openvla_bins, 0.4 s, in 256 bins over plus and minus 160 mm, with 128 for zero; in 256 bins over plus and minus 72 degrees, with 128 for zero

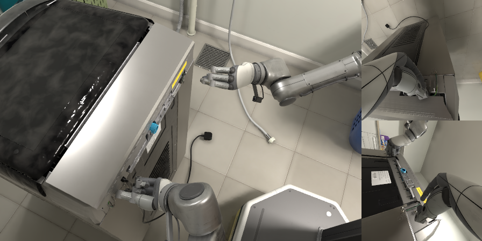R 63 -120 877, -97 -10 22, -24 27 -93, 5, tips 17 35 122, 18 66 124, 7 47 80, -11 43 71. L -146 170 725, -97 -10 22, -20 -11 -97, 0, tips 18 -42 123, 19 -59 124, 7 -47 69, -11 -45 62. Base. Camera 718, 2 -45 -89

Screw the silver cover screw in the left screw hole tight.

128 128 128 128 128 128 14 128 128 128 128 128 128 128 128 128 128 128 128 128 128 128 102 116 133 0 127 128 128 128 128 128 128 126 127 128 127 127 128 128 128
